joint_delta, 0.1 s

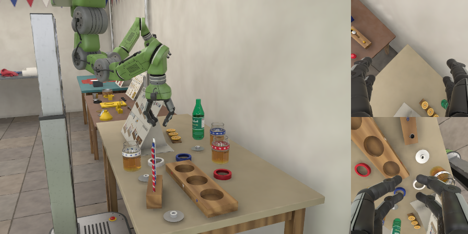R joints 64 -19 83 46 122 154 -99, 279 -535 242, 6 13 -99, -89 45 0, 24, tips 18 -20 147, 18 20 147, -18 19 147, -18 -20 147. L joints 24 -8 75 72 133 137 -119, 551 381 415, 51 13 -85, 63 -73 26, 126, tips 18 74 147, 18 -74 147, -18 -74 147, -18 74 147. Torso joints 834. Base. Camera -25 -1591 543, 32 91 -25, 94 -33 -1

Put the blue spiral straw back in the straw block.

R555602451420541439479500t500500500i500500500m500500500r500500500 L500503488511498502499500 T503 B500500500
